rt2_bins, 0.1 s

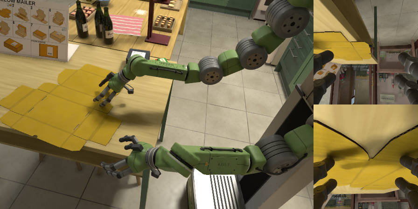R 769 -187 808, 68 -1 -73, 2 100 1, 91, tips 18 -51 147, 18 56 146, -18 53 147, -18 -53 147. L 635 194 890, 75 -34 -56, 41 91 0, 90, tips 18 53 147, 18 -53 147, -18 -53 147, -18 53 147. Base. Camera 547 599 1538, -4 -71 -70, -100 -3 9

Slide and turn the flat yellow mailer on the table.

0 124 127 128 128 131 139 72 128 128 128 128 128 128 128 128 128 128 128 128 128 128 128 128 128 128 72 128 128 128 128 128 128 128 128 128 128 128 128 128 128 128
